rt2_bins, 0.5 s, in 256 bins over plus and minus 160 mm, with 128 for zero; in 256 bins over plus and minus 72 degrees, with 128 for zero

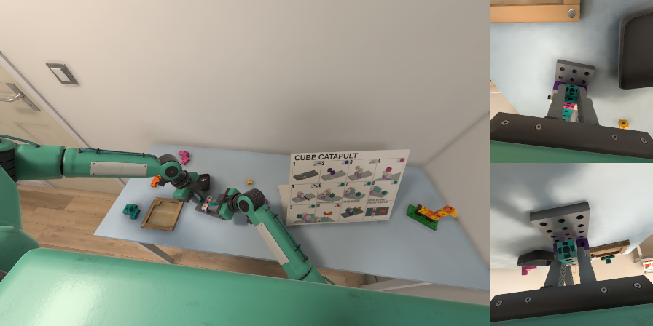R 444 173 823, 18 74 -64, -97 23 0, 19. L 455 225 827, -9 -39 -92, 98 -21 -1, 19. Base. Head 6 50. Camera 131 11 1486, 64 7 -77, 11 -99 0

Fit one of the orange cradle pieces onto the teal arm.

0 128 128 128 128 128 128 180 128 128 128 128 128 129 181 128 128 128 128 128
